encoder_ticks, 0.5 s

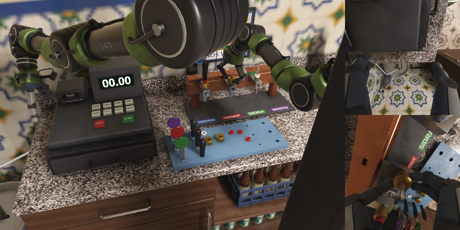R joints -7 27 78 18 -70 152, 680 -118 1077, -1 0 -100, -83 -55 1, 30, tips 0 -24 128, 12 23 131, -12 23 131. L joints 35 63 24 -29 -116 -48, 580 628 1149, 0 0 -100, -99 12 0, 126, tips 0 75 145, 12 -74 147, -12 -74 147. Torso joints 825. Base. Camera -289 327 1687, 79 -15 -60, -21 -98 -4
1972,2353,2941,2253,1254,3780,30,0,-24,128,12,23,131,-12,23,131,2447,2764,2324,1723,728,1502,126,0,75,145,12,-74,147,-12,-74,147,825,0,0,2048

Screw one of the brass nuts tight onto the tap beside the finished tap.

2006,2406,2855,2453,1104,3393,24,0,-21,127,12,17,128,-12,18,129,2447,2767,2318,1724,731,1503,126,0,75,145,12,-74,147,-12,-74,147,825,0,0,2048
